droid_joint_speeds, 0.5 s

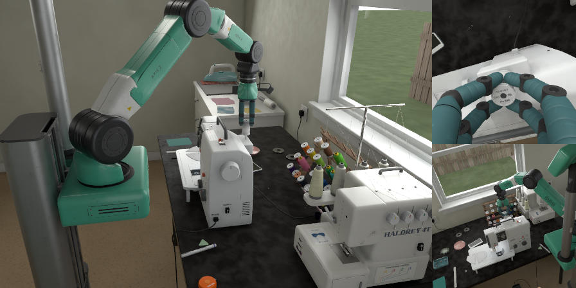R joints -37 44 77 0 59 142, 519 345 348, 0 0 -100, -26 -97 0, 0, tips 19 -8 145, 18 8 145, -18 8 145, -18 -9 145. Torso joints 928. Camera 179 -853 795, 17 90 -40, 98 -19 0

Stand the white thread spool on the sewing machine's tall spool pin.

[0.00, 0.04, 0.04, 0.00, -0.08, 0.00, 1.00, 0.000, 0.000, 0.000, 0.000, 0.000, 0.000, 0.000, 0.000, 0.000, 0.000, 0.000, 0.000, 0.000]
